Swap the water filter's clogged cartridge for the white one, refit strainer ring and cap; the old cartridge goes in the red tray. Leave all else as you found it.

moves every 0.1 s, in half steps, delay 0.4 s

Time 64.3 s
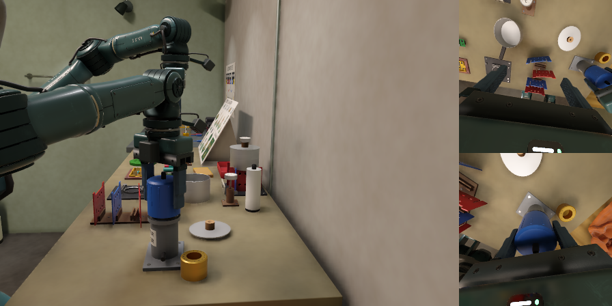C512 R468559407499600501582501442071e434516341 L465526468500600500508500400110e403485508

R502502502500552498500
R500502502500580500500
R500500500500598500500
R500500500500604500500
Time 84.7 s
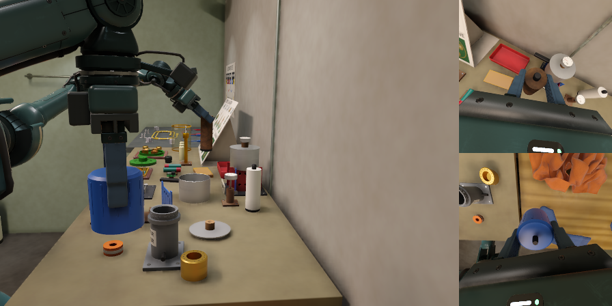C512 R464536349500600500535500406060e410511306 L485533537569567529539500408039e376508546

L565546576502492498500
L554554560500492500500
L539554541500492500500
L520540518500492498500
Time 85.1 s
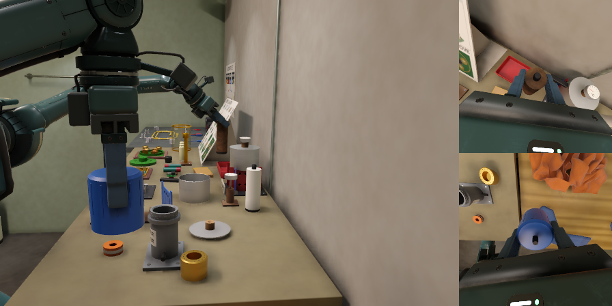C512 R464536349500600500535500406060e410511307 L498539557567567533544500410039e385509543

L509522504
L504508497500498500500
hold
hold
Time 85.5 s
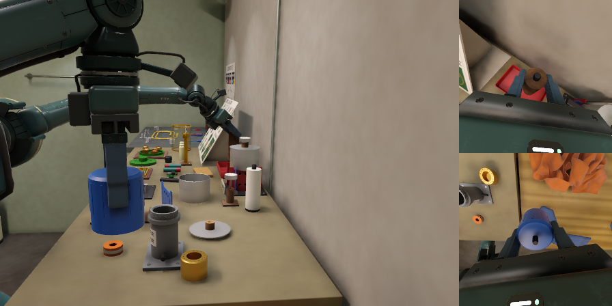C512 R464536349500600500535500406060e410511307 L508550569565566537549500413039e397515537

hold
L498512498
L498526498
L500536500
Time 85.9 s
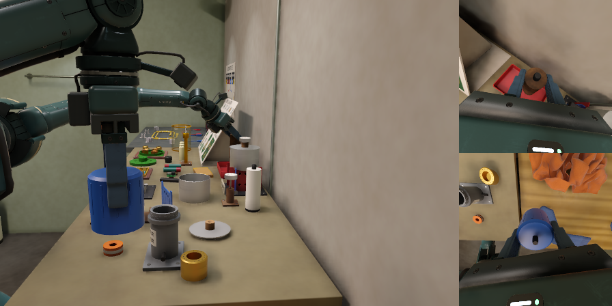C512 R464536349500600500535500406060e410511306 L509552569565566538551500414039e399516536

L500534500
L500528498
L500518498
L500510500
hold
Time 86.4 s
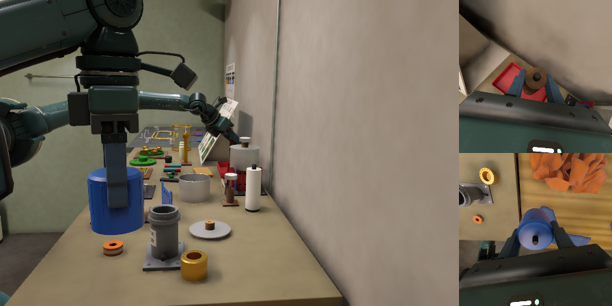C512 R464536349500600500535500406060e410511307 L509557569565566538551500414039e398517537

hold
L500496500500500500500
hold
hold
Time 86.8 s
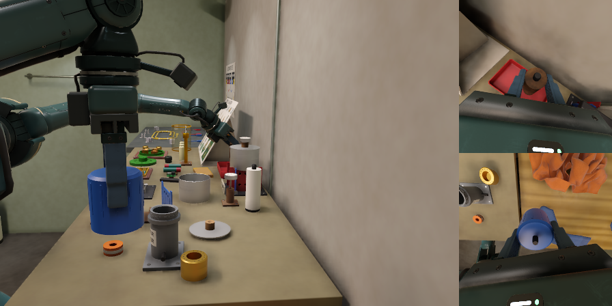C512 R464536349500600500535500406060e410511307 L509561569565566538551500414039e398519538

hold
L500504500500500500519
hold
hold
hold
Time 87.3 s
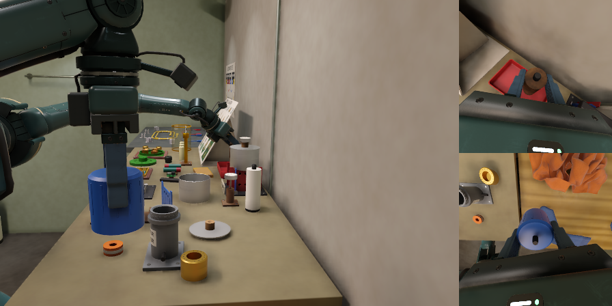C512 R464536349500600500535500406060e410511306 L509560569565566538551500414039e398519538

hold
L500490502
L500478502
L499448496
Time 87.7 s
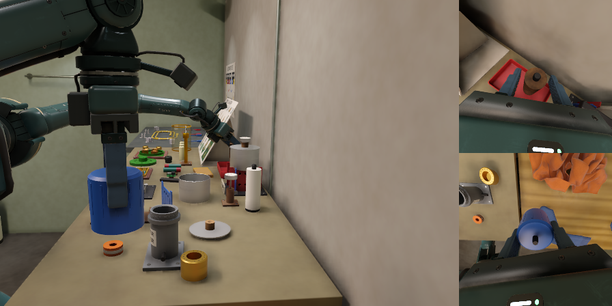C512 R464536349500600500535500406060e410511306 L509561569565566538551500414057e398519538

L496422489
L486410464498502502500
L478420435499506504500
L473436412497512505500
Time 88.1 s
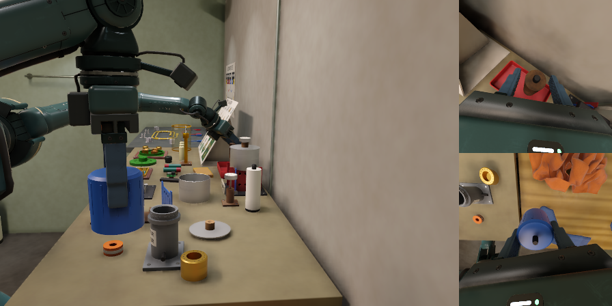C512 R464536349500600500535500406060e410511307 L509558569565566538551500414058e398518537

L473454399497514507500
L477468392495516507500e483466495
L482478385496518509500e494470489
L487486382496518509500
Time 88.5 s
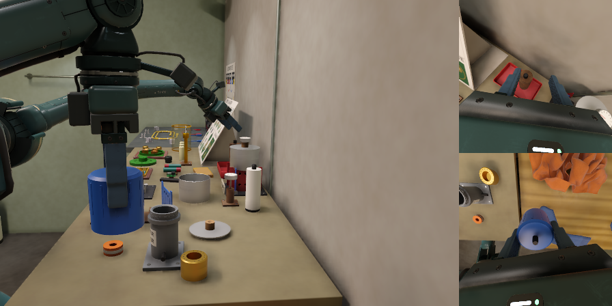C512 R464536349500600500535500406060e410511307 L505540559565567536548500412058e395511537

L496492382496516509500
L506496382496516509500
L510502383498518509500
L518510384498518509500
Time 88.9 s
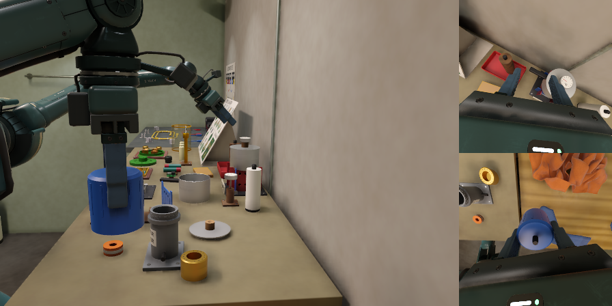C512 R464536349500600500535500406060e410511307 L501534536565572526537500407058e391505537

L525514386498518511500e548486447
L534518389498518511500e553490440
L539524392498516509500e556500435
L542534397498516509500
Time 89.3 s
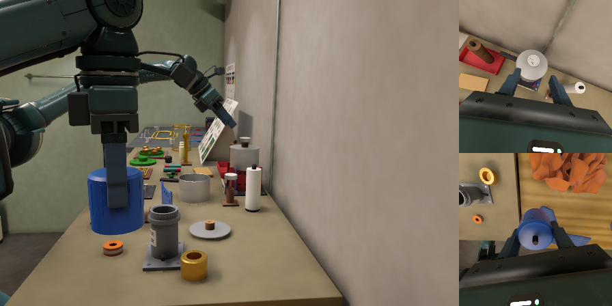C512 R464536349500600500535500406060e410511307 L501533515563575518527500404058e396501531

L545542405498518509500
L541548422500518508500
L531552444500516508500
L518542468499514506500
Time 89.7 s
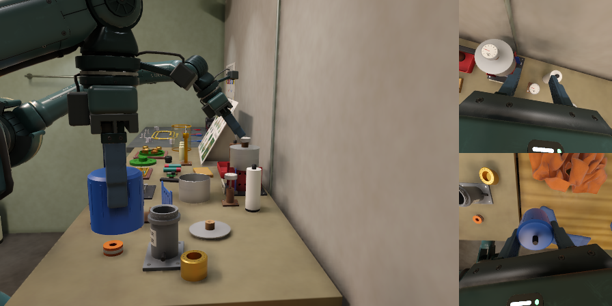C512 R464536349500600500535500406060e410511306 L507537491559580509515500401058e407500519

L507526486499512504500
L502510498
hold
L500500500500500500500
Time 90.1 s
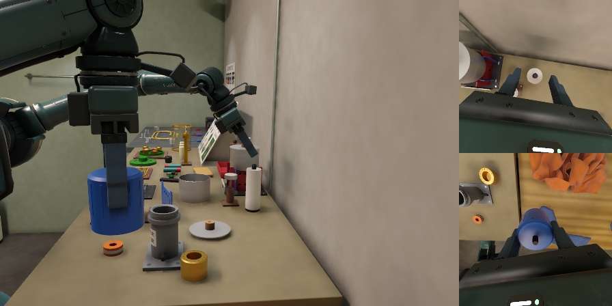C512 R464536349500600500535500406060e410511307 L516548473554584501502500400058e418505506

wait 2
L503510504
L506522507
L506540507
L503550504
L500548500
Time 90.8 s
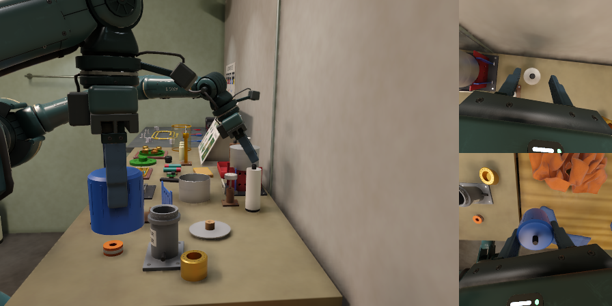C512 R464536349500600500535500406060e410511307 L516550472553585499498500400058e419508505

L500532500
L500514500
hold
L500500500
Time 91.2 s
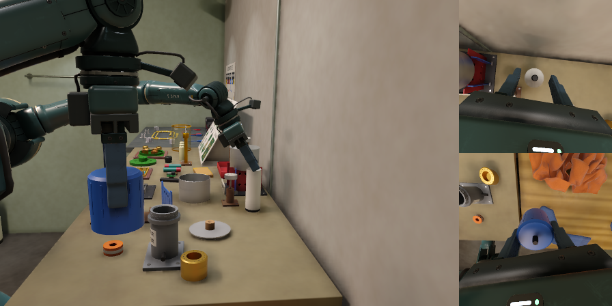C512 R464536349500600500535500406060e410511306 L517558473552585499498500400058e420511506

L500500500500500500460
L500500500500500500460
L500500500500500500460
L500500500500500500460
L500500500500500500460
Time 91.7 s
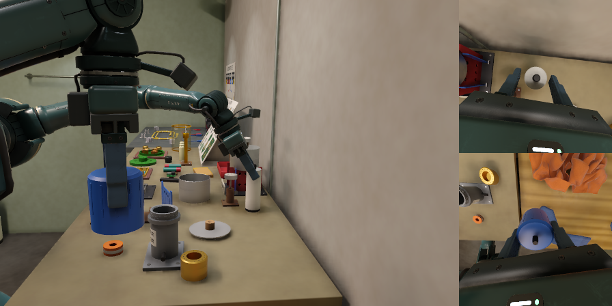C512 R464536349500600500535500406060e410511306 L517562473553585499498500400058e421513507

hold
hold
hold
L500486500
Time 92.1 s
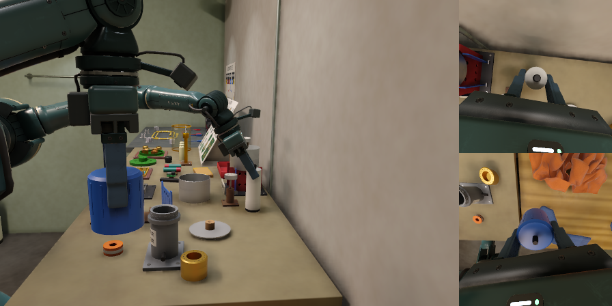C512 R464536349500600500535500406060e410511306 L517562473553585499498500400039e421513507

L497470496
L488446482
L475434467500498500500
L460432447e485450487
L451442431500496500500e484448481
L445454422
